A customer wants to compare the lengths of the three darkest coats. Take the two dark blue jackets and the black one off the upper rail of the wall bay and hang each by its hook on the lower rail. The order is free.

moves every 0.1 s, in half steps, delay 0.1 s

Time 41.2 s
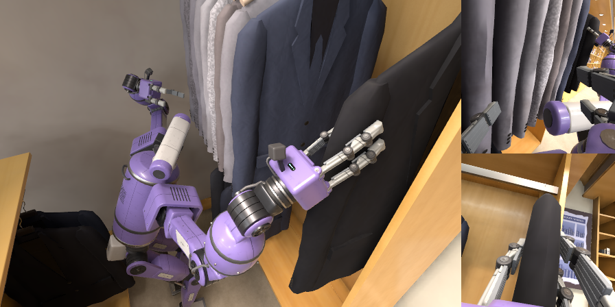C541 R556570351582452531536500407045e480679349 L437648523588507453459458419128e392710603

R515462522506500483490
R525480527505502483490
R525496527505502485490
R517512528
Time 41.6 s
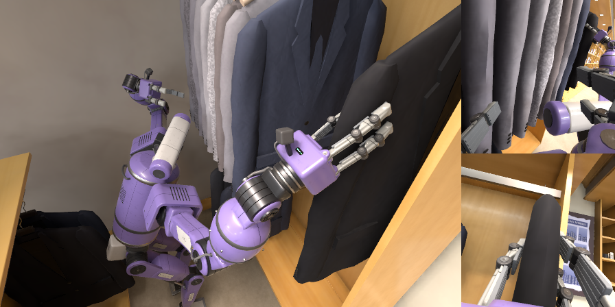C541 R560567355581450531535500406045e481675352 L437648523588507453459458419128e392710603

R506532528
R498558529
R491578533e451590437
R488590538e442590440
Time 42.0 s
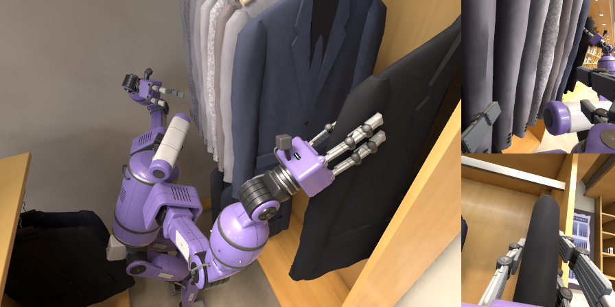C541 R561578360582450528533501406044e479684346 L437648523588507453459458419128e392710603

R484592544
R482588549
R481588552504494488500
R475586554
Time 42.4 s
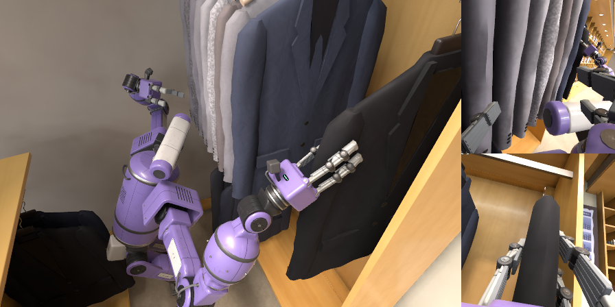C541 R558599369579446528534501406044e467701335 L437648523588507453459458419128e392710603

R472586553
R472582553
R477580549
R482582543e500590504
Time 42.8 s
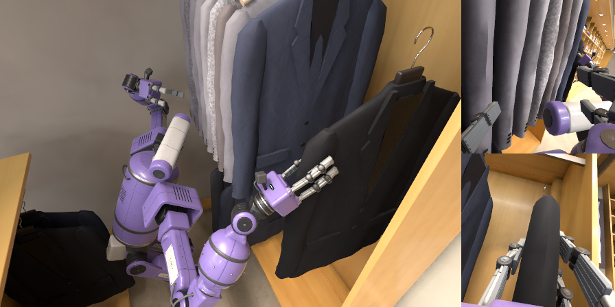C541 R553620381580448529534501406045e461715331 L437648523588507453459458419128e392710603

R485588535e495590508
R484590527e494600513
R486590520e492606520
R491594512e494620530
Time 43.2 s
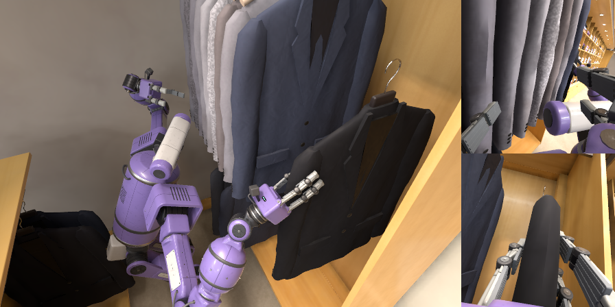C541 R550641388580448530535500406045e458733332 L437648523588507453459458419128e392710603

R496596506e494628543
R499600503e491630552
R496598501e478620555
R498600501e468616559
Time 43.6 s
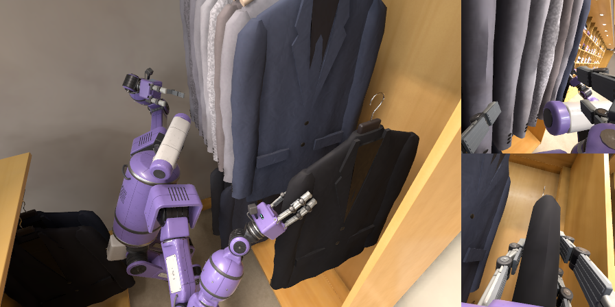C541 R550664390580448531535499406045e453755338 L437648523588507453459458419128e392710603

R498598501e457598556
R498600501e447580552
R496598500e439562542
R496600500
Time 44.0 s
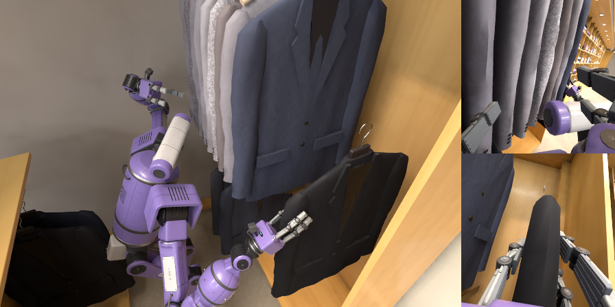C541 R550688390579447530536499407045e441773347 L437648523588507453459458419128e392710603

R496598501
R498598501
R500600500
R498600501e460500506
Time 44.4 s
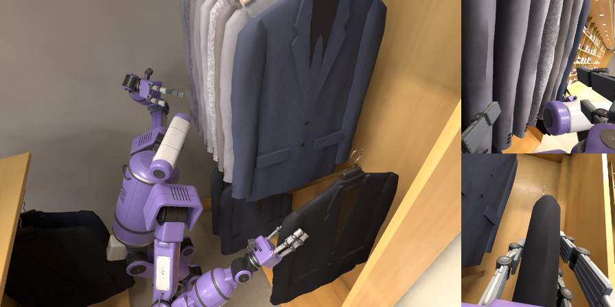C541 R550712390579446530536500407045e427778352 L437648523588507453459458419128e392710603

R496598501e468494501
R496598500e481500505
R498598501e492500501
R500598500e501500497
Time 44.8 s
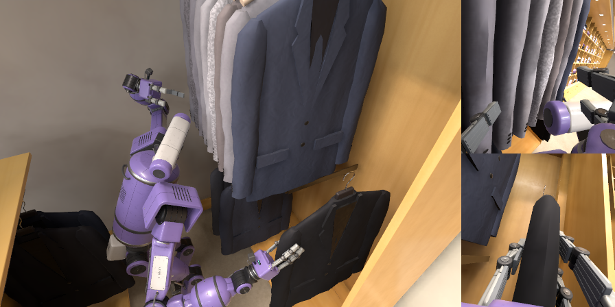C541 R549739390579446530536500407045e419776352 L437648523588507453459458419128e392710603

R498596501e507506502
R498598501e517504500
R499596503e523510504
R498586501
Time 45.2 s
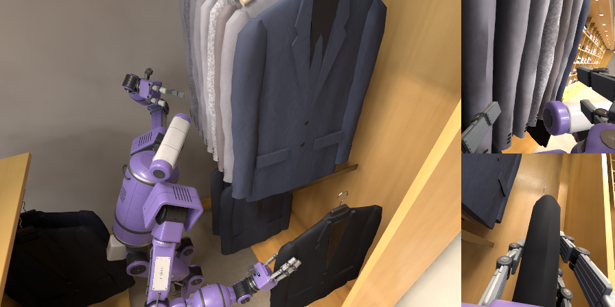C541 R549759390579446530536500407045e420776351 L437648523588507453459458419128e392710603

R498572501e525516510
R498548501e527508503
R498528501e525510504
R501508502
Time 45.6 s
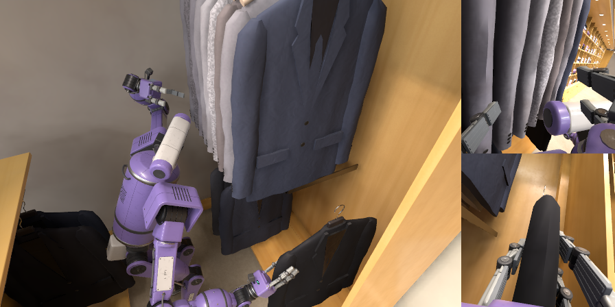C541 R549775390580449530535500407044e423777352 L437648523588507453459458419128e392710603

hold
hold
hold
hold
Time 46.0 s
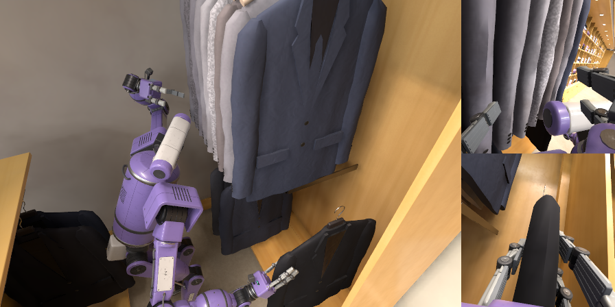C541 R549776390580449531536500407044e424776351 L437648523588507453459458419128e392710603

hold
R498492501505500485500
R498488501
hold
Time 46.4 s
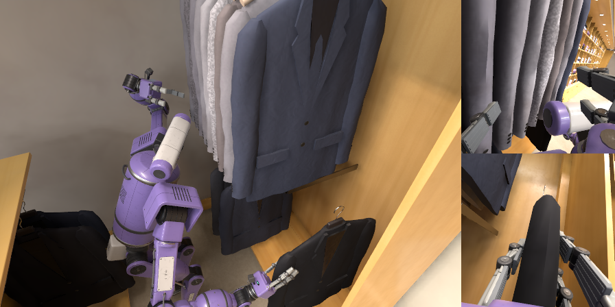C541 R549776390580448531536500407045e424776351 L437648523588507453459458419128e392710603

hold
R498494501506500487500
hold
R499498503505500485500
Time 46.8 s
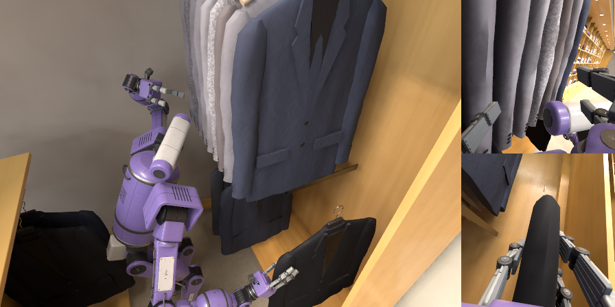C541 R549776390579447530536500407044e424777351 L437648523588507453459458419128e392710603

R498510507501500487500
R492528514497500486500
R489544521494502485500e521512510
R487562528490502484500e531512510
